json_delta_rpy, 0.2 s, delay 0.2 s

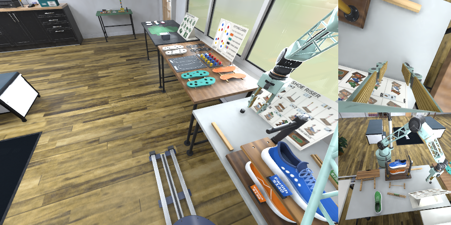R 882 152 115, -2 -1 -100, 42 91 -2, 58. Base. Head 37 48. Camera 43 258 731, 53 41 -74, 61 -80 0

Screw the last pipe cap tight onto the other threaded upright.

{"arm": {"position": {"x": 13.0, "y": 12.8, "z": -7.8}, "rotation": {"roll": 0.0, "pitch": 0.1, "yaw": 4.9}}}
